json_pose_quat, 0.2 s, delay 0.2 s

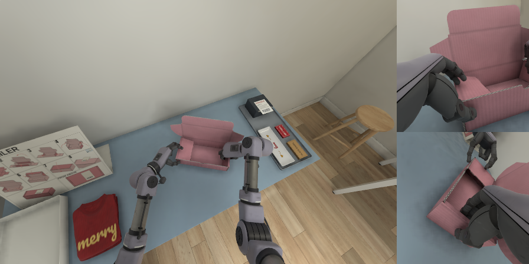R 520 -106 43, 11 1 -99, 2 100 2, 15, tips 14 32 123, 22 63 125, 5 62 125, -12 42 57, -28 39 52. L 490 146 72, 37 -54 -75, -90 -1 -44, 59, tips 15 -10 125, 24 -83 125, 5 -84 125, -11 -40 66, -27 -38 59. Base. Camera 227 9 795, 49 7 -87, 14 -99 0
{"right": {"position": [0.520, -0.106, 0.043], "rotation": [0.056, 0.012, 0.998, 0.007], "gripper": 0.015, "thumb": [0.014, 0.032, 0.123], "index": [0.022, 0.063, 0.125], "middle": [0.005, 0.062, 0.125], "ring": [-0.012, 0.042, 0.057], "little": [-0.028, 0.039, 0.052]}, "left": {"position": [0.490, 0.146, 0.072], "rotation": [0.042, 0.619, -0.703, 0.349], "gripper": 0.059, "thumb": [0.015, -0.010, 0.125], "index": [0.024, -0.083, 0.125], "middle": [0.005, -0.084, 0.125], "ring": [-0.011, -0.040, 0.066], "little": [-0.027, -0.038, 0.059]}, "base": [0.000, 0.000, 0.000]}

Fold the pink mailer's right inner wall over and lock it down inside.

{"right": {"position": [0.517, -0.108, 0.041], "rotation": [0.051, 0.012, 0.999, 0.007], "gripper": 0.001, "thumb": [0.017, 0.061, 0.112], "index": [0.021, 0.048, 0.120], "middle": [0.005, 0.047, 0.118], "ring": [-0.012, 0.042, 0.058], "little": [-0.028, 0.040, 0.051]}, "left": {"position": [0.480, 0.145, 0.051], "rotation": [0.067, 0.629, -0.702, 0.327], "gripper": 0.044, "thumb": [0.015, -0.010, 0.124], "index": [0.023, -0.083, 0.125], "middle": [0.005, -0.058, 0.120]}}
